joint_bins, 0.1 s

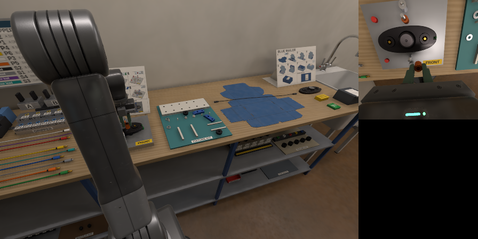R joints 0 28 87 0 66 10, 524 -65 140, 0 -1 -100, -17 -98 1, 20. Torso joints 454. Camera -92 -38 627, 69 -35 -63, -45 -89 0

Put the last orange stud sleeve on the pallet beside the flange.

126 130 129 128 126 130 22 128
